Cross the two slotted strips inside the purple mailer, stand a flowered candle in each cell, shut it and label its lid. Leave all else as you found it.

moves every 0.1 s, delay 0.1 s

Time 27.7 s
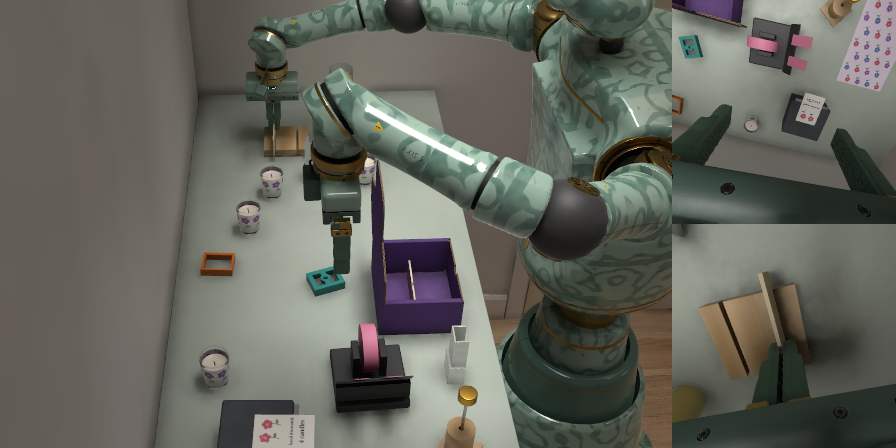C541 R467783659500600500400500497002e537709653 L501701472501600506506506400084e565664440

R504466494496496503500 L499487538517500502465e489515500
R507465489494494505500 L503490542518500502500e489525495
R509468484491492508500 L508494542518500501500e494521494
R511470482489490510500 L512495544518500501500
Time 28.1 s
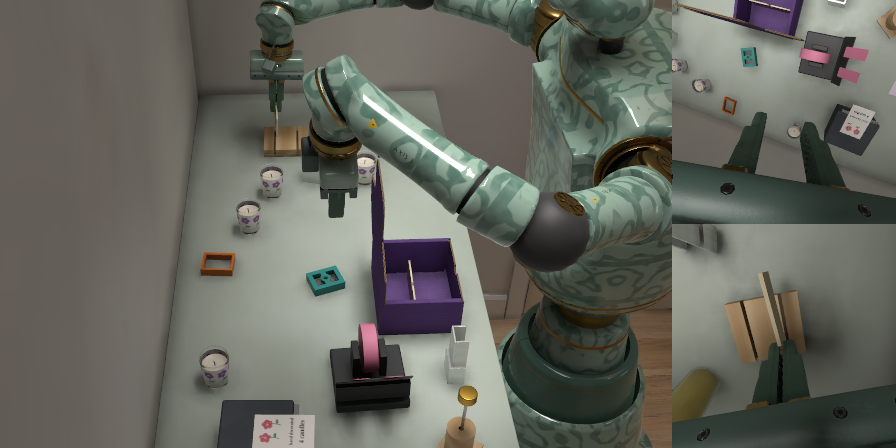C541 R469768655493600493401493490002e542701662 L500697489499595530506530405035e561669440

R513472480488489510500 L514496545519500501500
R514473479488489510500 L514498544519500501500
R514474477488489510500 L515500542519500501500
R514474477488489510500 L516500542518500502500
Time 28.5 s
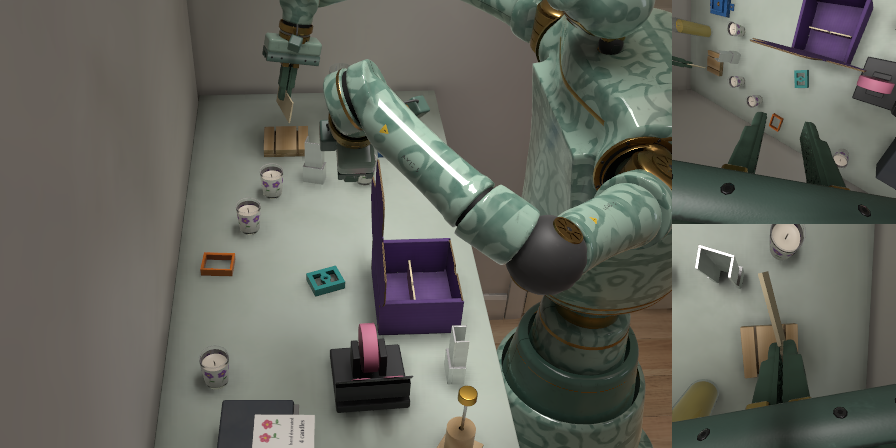C541 R475755645479594472407472476002e557698676 L507696511497582558506558419035e561677436

R515474477489489510500 L516500542518500502500
R515475477489489510500 L517500542519500501500
R515475477488489509500 L517501542519500501500
R516474477488489509500 L516501541519500502500
